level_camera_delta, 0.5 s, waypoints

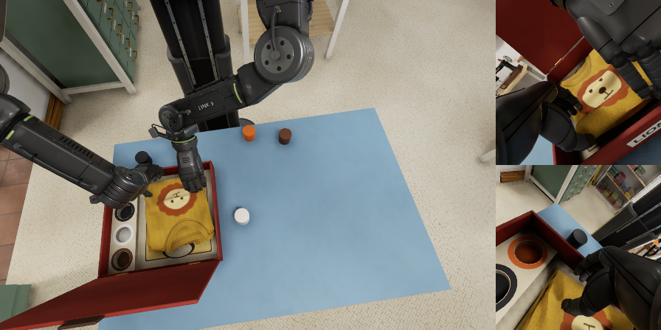R -309 676 236, 2 99 -14, -13 14 98, 38, tips 13 13 105, 18 66 105, 3 62 105, -11 66 102, -23 68 92. L -189 675 254, 1 100 -3, -14 3 99, 40, tips 12 -13 104, 18 -66 105, 3 -66 105, -10 -66 102, -23 -68 92. Base. Camera 1529, -4 91 40, 100 4 0

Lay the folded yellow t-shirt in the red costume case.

R498464513497500499503t500500500i500501499m500503501r500500500l500500500 L498465513500500500499t500501500i500500500m500499500r500500500l500500501 B500500500
